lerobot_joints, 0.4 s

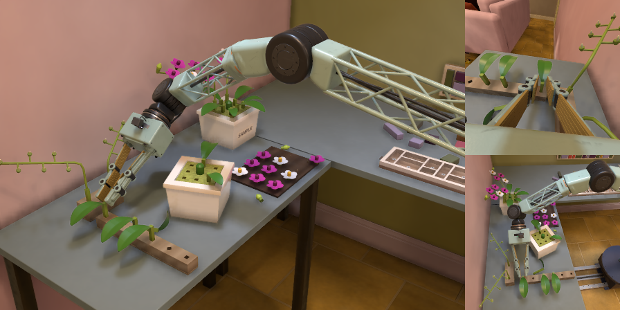R joints 1 75 48 59 73 -119, 1082 254 92, -1 82 -57, 100 1 -1, 23. Torso joints 160. Camera 65 1077 921, 51 -71 -49, -81 -59 1
{"j1.pos": 1.3, "j2.pos": 74.9, "j3.pos": 48.3, "j4.pos": 58.9, "j5.pos": 73.3, "j6.pos": -118.6, "grip.pos": 13, "t1.pos": 160.2}

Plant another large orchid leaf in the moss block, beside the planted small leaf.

{"j1.pos": 1.2, "j2.pos": 75.0, "j3.pos": 48.6, "j4.pos": 59.4, "j5.pos": 72.9, "j6.pos": -119.2, "grip.pos": 13, "t1.pos": 160.3}
